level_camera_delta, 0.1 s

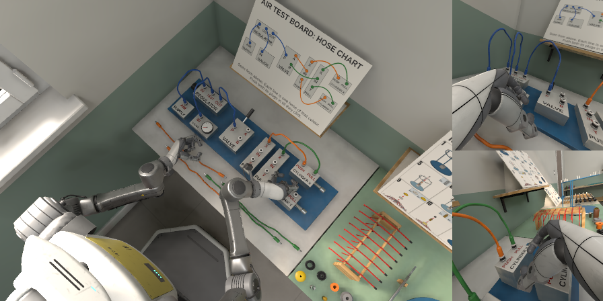R 150 1206 275, 52 65 56, 81 -18 -55, 15, tips 16 29 122, 18 73 123, 7 47 79, -11 44 70. L -193 1229 405, 81 58 10, -1 19 -98, 10, tips 17 -32 122, 18 -69 123, 7 -47 80, -11 -43 71. Base. Camera 2036, -7 95 31, 100 7 0

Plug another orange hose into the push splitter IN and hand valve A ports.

R473504483487489494501t501500500i500500500m500501499r500499500 L463515490517496506501t500500500i500500500m500500500r500500500 B500500500
